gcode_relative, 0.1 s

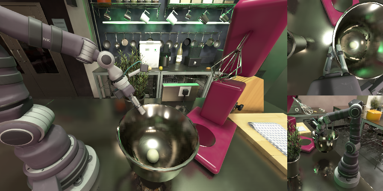R 250 -83 194, 33 -33 -89, -25 -93 25, 7. Camera 65 -278 411, 62 60 -51, 69 -72 0

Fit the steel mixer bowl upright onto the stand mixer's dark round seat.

G91 G1 X6.0 Y-4.3 Z-0.3 A0.1 B-0.2 C1.5 S0.5
